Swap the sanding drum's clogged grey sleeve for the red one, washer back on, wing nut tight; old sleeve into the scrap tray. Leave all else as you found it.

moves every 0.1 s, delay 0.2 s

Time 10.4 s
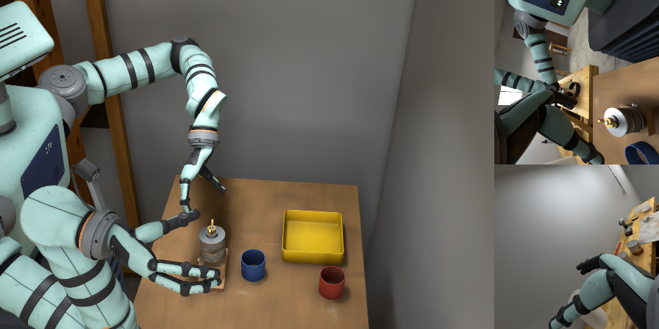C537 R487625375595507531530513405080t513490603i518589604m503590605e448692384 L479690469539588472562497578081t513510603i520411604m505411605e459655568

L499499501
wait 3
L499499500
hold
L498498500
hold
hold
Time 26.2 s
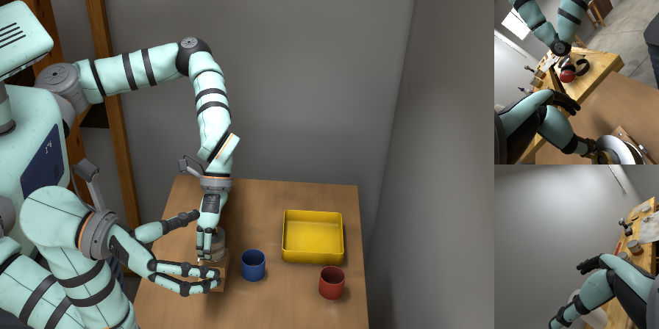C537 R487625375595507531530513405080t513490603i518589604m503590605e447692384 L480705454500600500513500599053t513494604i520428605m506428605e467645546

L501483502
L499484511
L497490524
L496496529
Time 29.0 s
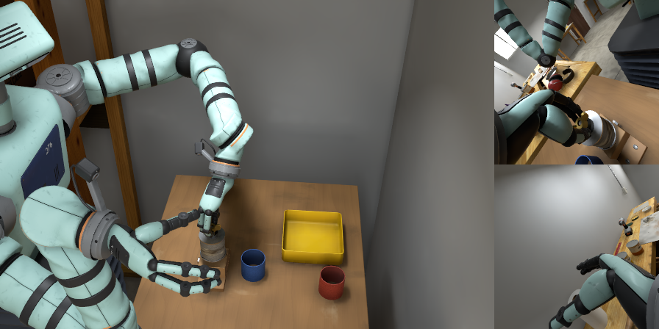C537 R487625375595507531530513405080t513490603i518589604m503590605e448692384 L481706468500600500534500594018t513476604i520446605m506446605e465651556

Lt500496500i500501500m500499500
Lt500498499i500503499m500502499
Lt500493498i499504498m499504498
Lt501490497i499506498m499507498
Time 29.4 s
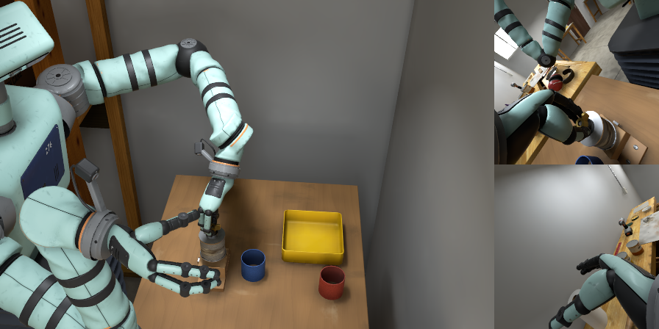C537 R487625375595507531530513405080t513490603i518589604m503590605e448692384 L480705468500600500534500594013t513474605i520449606m506448606e465651556

Lt500494498i499504498m500505498
L499498501500496499500
L499499501500477499500
L500499501501458499500t500493498
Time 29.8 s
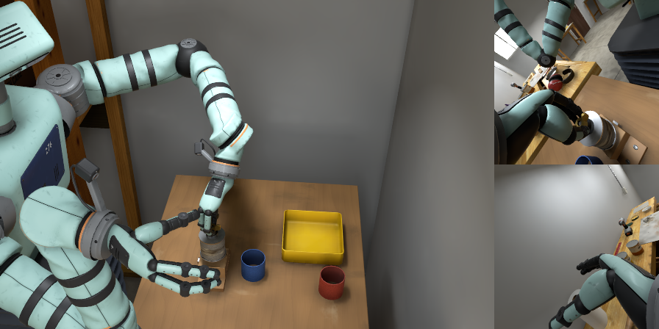C537 R487625375595507531530513405080t513490603i518589604m503590605e448692384 L480706468500600500533500595011t513473604i520450605m505449605e465651556

L499498501500454500500t500492498i499505499m499504498e490453499
L499498502499457500500t500491498m499505498
L499495501499467500500
L499490501499484499500i499506498m500506498
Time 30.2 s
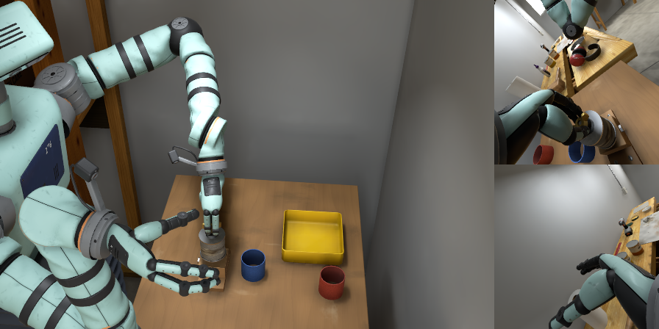C537 R487625375595507531530513405080t513490603i518589604m503590605e448692384 L480706468500600501475499597011t513473604i520449605m506449605e462638558

L498486500
L497483496500499500500t501493498i500504499m500505498
L491485488t501494498i500503499m500504498
L484491476
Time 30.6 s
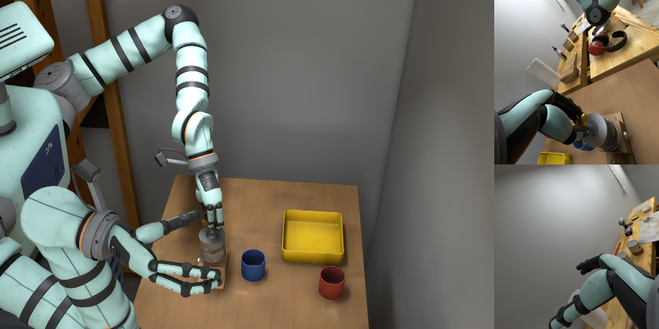C537 R487625375595507531530513405080t513490603i518589604m503590605e448692384 L480702467500600500454500589011t513473604i520451605m506449605e459630556

L479499466
L476509460t500493498
L476520460
L477529464t501491497
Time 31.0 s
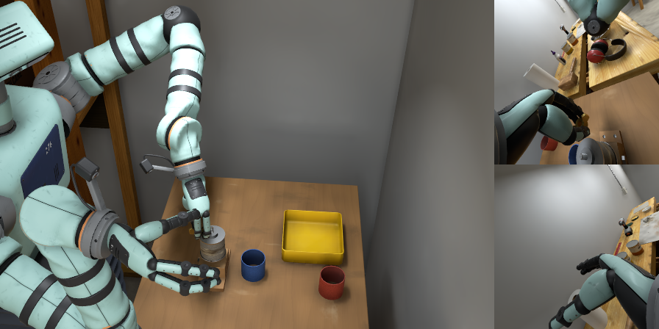C537 R487625375595507531530513405080t513490603i518589604m503590605e448692384 L473700455500600501454499589011t513474604i520451605m506450605e461627547

L480536470t501490497i499503499
L485542478i499504499m499505498
L489543485
L493540491
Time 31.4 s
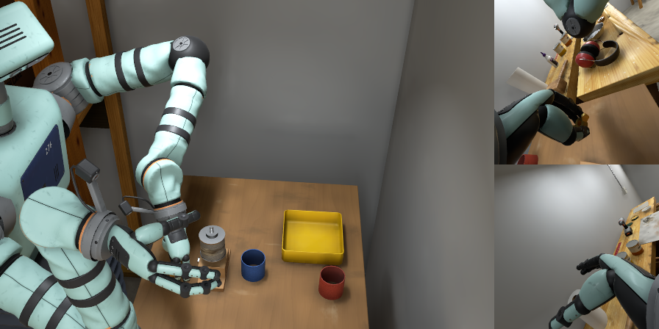C537 R487625375595507531530513405080t513490603i518589604m503590605e448692384 L465714440499600501454499589011t513473604i520451605m506449605e467636528

L495535496e503533492
L497529499e501527495
L499522501e500521498
L499514502
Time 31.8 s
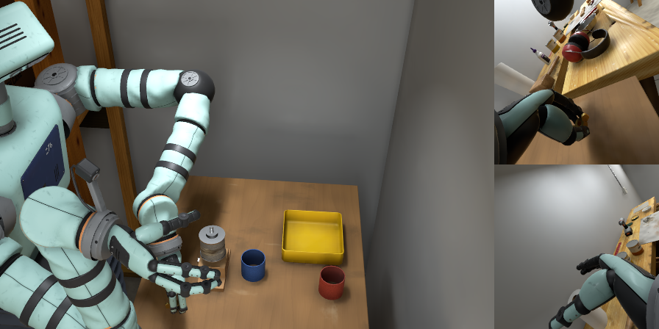C537 R487625375595507531530513405080t513490603i518589604m503590605e448692384 L462731436499600501454499589010t513473604i520451605m505449605e470652520

L499508502t501494499i499503499m500503499
hold
L499500501t501493498m500504499
Lt501492497m500504498
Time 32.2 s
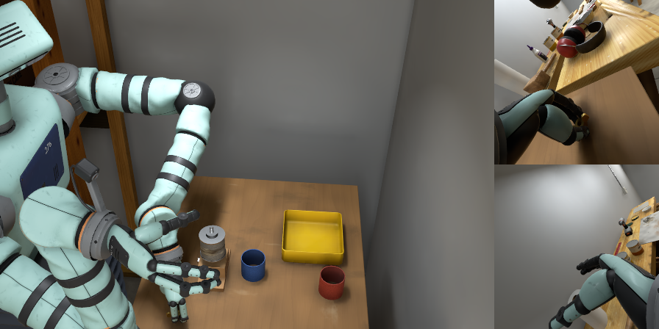C537 R487625375595507531530513405080t513490603i518589604m503590605e447692384 L462737436500600500454500589011t513473604i520451605m505449605e470658520

Lt501491497i499504499m500505498
Lt501495499i500502500m500503499
L499499501t500499500i500501500m499500500
Lt500501500i500499500m500499500
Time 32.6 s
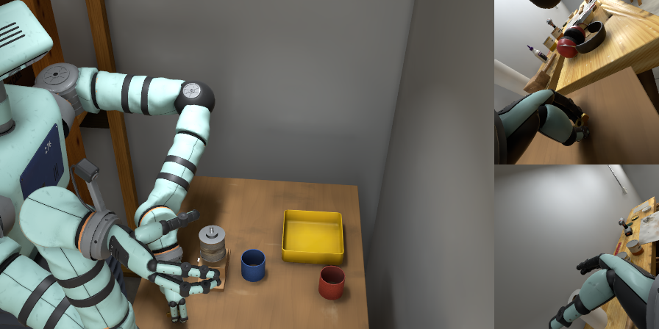C537 R487625375595507531530513405080t513490603i518589604m503590605e447693384 L462737435500600500454500589011t513473604i520451605m505449605e470659520

Lt500501500i500497500m500498500
L499500501t500502500i500496500m500497500
Lt500503500i500496500m500497500
L499497502t500509500i500488500m500490500
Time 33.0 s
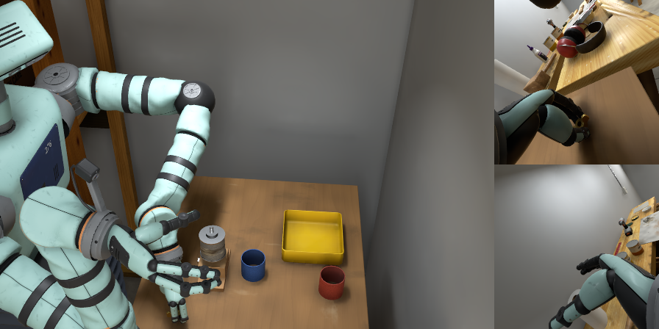C537 R487625375595507531530513405080t513490603i518589604m503590605e447693384 L462737435500600500454500589013t513475604i520450605m505448605e470659520

L499491502t500517500i500481500m500483500
L500483503500499500500t500519500i500480500m500482500
L502476506500496499500t500518500i500482500m500482500
R498498502 L506471513500491499500t500512500i500488500m500488500
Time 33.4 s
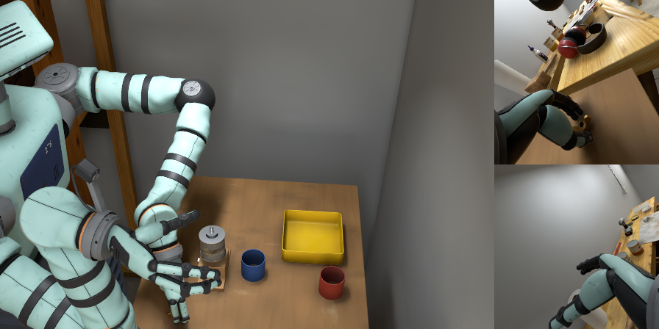C537 R487625375595507531530513405080t513490603i518589604m503590605e447693384 L462735436500600500454500589037t513486604i520436605m505436605e470657520

L511467521500487500500
L515465527500484500500e497468522
L516466531500483500500
L517466532500483500500
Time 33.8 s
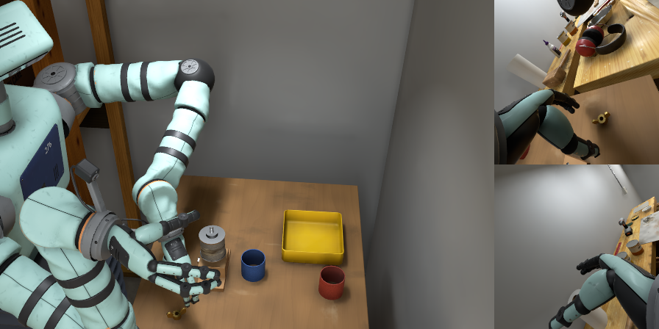C537 R487625375595507531530513406080t513490603i518589604m503590605e447693384 L466722443500600500440500580066t512500604i520421605m505421605e470648526

L517468532500483501500
L516471531501484501500
L515475528501486500500
L513480524500488500500
